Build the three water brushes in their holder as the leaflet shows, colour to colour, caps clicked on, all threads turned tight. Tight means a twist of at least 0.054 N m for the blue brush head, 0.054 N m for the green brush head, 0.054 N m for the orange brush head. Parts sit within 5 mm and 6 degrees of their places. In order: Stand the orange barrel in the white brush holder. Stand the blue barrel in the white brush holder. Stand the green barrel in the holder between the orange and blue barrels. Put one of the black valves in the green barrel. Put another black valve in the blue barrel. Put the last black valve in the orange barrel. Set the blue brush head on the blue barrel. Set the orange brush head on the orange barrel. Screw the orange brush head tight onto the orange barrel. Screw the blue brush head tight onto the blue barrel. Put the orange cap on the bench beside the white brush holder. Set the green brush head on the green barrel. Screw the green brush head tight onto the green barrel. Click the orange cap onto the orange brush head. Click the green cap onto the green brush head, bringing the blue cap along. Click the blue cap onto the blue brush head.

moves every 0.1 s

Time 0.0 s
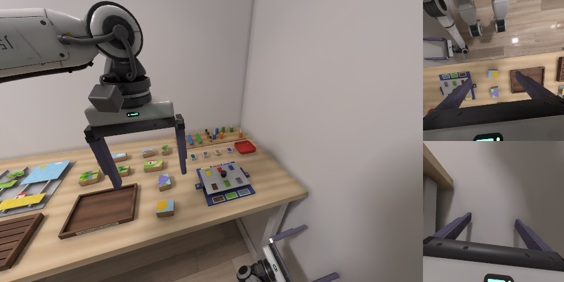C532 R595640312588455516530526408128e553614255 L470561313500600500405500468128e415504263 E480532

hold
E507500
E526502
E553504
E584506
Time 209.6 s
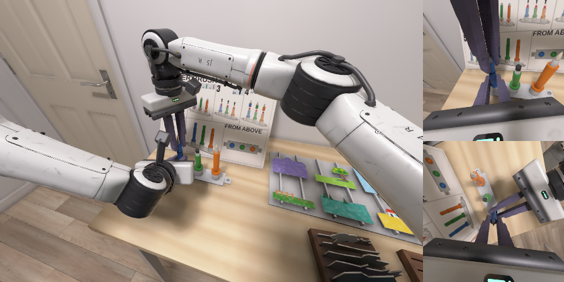C538 R478575342500600500427500432019e544518308 L478588343504554584600499496018e418504276 E488538

R500501500500491500500
R500501500500522500500
R500501500500546500493
R499501500500557500504
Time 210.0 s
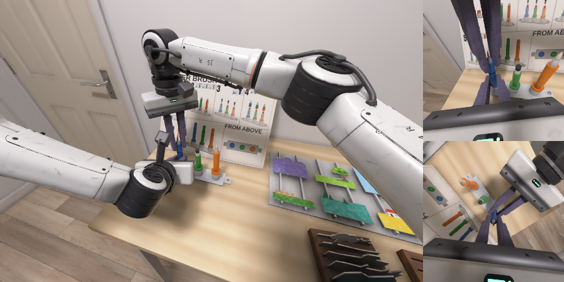C538 R478575342500600500408500461018e545518308 L478588343504554584600500495018e418504276 E488538

R499501500499559500500e499494498
R499501500499560500500
R499501500500560500500
R499501500500559500500
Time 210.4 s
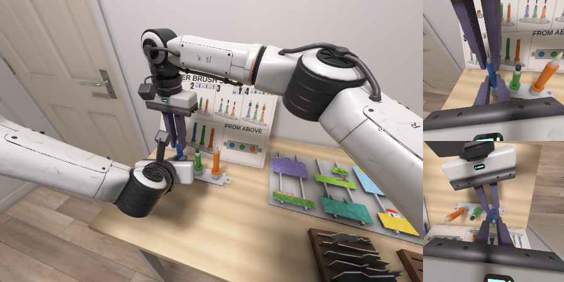C538 R478575342501600500407501538019e544516308 L478588343504555584600500496018e418504276 E488538

R499501500500559501500
R499501500500559501500
R499501500500559501500
R498501500500559500500
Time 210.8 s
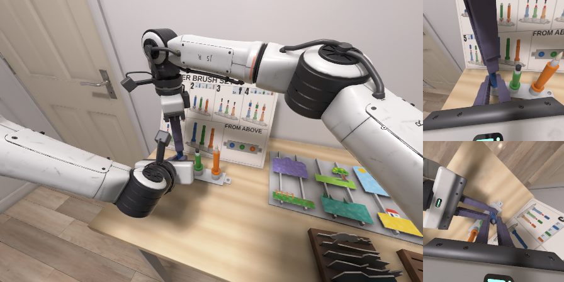C538 R478575342500600500482501598019e544515307 L478588343504554584600500496018e418504276 E488538

R498501500500559500500
R498500500500560500500
R499500500500560501500
R499500500501559501500
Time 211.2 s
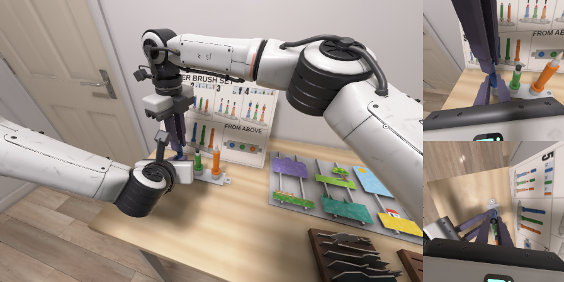C538 R478575342500600500566500576019e544513307 L478588343504555584600499496018e418504275 E488538

R499500500500559500500e500492497
R499500500500559500500
R499500501500559500500
R499500500500559500500
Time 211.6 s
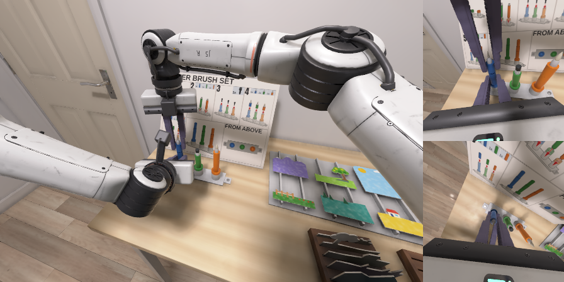C538 R478575342500600500600500508019e544510306 L478588343504555584600500495018e418504275 E488538

R499500501500560500500
R499500500500560500500
R499500500500559501500
R499500500500559501500
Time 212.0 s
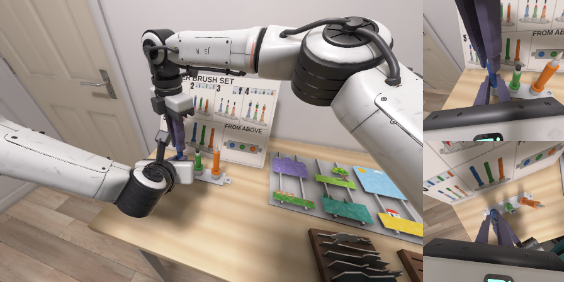C538 R478575342500600499568499427019e543508305 L478588343504555584600500495018e418504275 E488538

R499500500500559500500
R499500500500559500500
R499500500500554500510e497491495
R500500500500535500508
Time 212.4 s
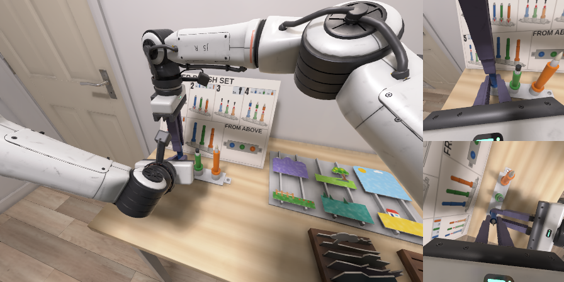C538 R478575342500600500489500401019e542505303 L478588343504554584600500496018e418504275 E488538

R499500500500515500500
hold
R499500500500501500500
hold
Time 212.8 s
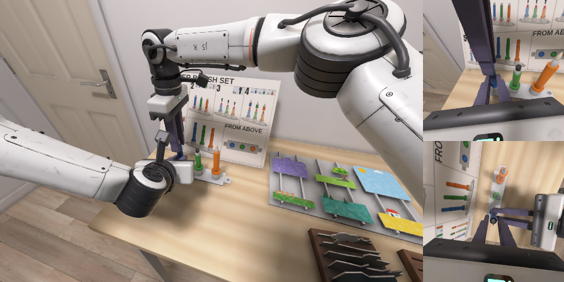C538 R478575342500600500475500403027e542504303 L478587343504554584600499495018e418504275 E488538

hold
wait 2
R500500500500476500500
R500500500500452500500
R500500500500443500500
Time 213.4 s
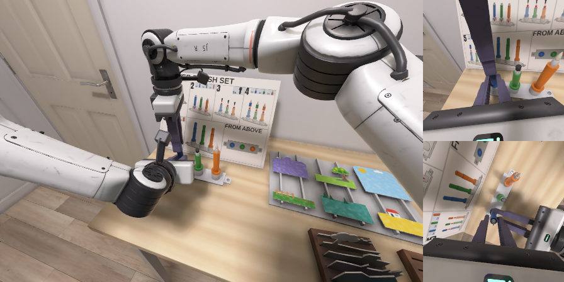C538 R478575342500600500510500401027e542505303 L478587343504554584600500496018e418504275 E488538

R500500500500443500500
R500500500500443501500
R500500500500443501500
R500500500500442500500
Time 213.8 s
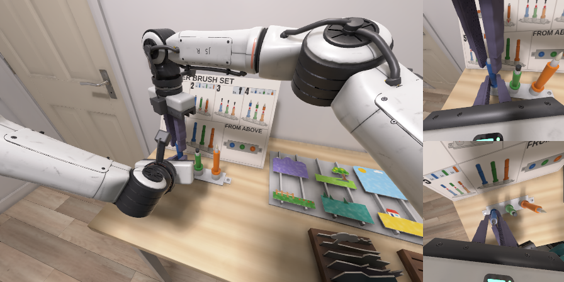C538 R478575342500600499582500443027e544508305 L478587343504554584600500496018e418504275 E488538

R500501500500442500500
R500500500500443500500
R500500500501443500500
R499500500501443501500
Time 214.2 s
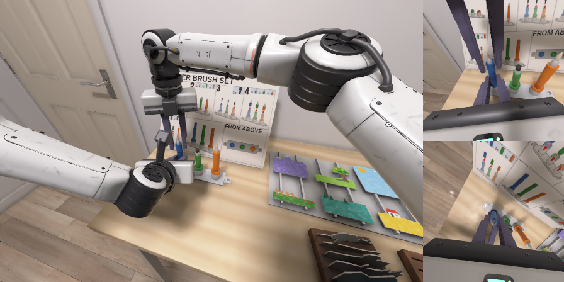C538 R478575342500600500597500526027e544511306 L478587343504554584600500496018e418504275 E488538

R500500500500443501500
R500500500500443500500
R500500500500442500500
R500500500500442500500
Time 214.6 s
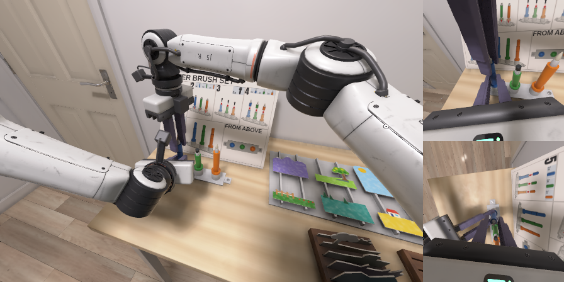C538 R478575342500600500543500590027e544514307 L478587343504554584600500496018e418504275 E488538

R500500501500443500500e500501500
R500500500500443500500
R499500500500443500500
R500501500500443500500
